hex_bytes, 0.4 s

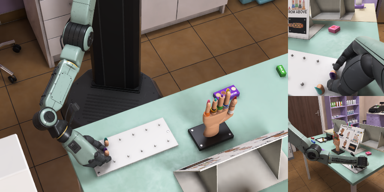R -122 1533 908, 57 77 29, 45 0 -89, 15, tips 19 33 148, 21 80 150, 8 52 89, -13 48 79. Base. Camera 1562, 1 79 61, 100 -1 0

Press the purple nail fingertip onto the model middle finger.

800800800800800800ECD7FF8328007FF7CD801800800800800800800800800800
